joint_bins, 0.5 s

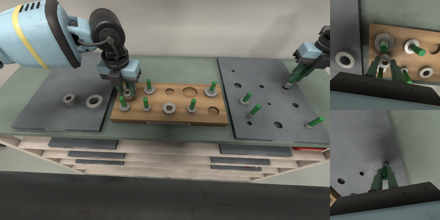R joints 112 52 -81 64 85 -93 21, 599 -464 72, 1 0 -100, -17 -99 0, 14. L joints 120 35 -95 101 -88 87 -120, 506 149 66, 0 0 -100, -11 -99 0, 32. Torso joints 406. Base. Head 3 56. Camera 185 3 439, 56 3 -83, 4 -100 0

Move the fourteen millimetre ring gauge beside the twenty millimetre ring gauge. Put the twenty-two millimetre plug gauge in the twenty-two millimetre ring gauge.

142 129 123 146 135 119 144 0 135 142 133 124 134 137 116 0 127 128 128 128 128 128
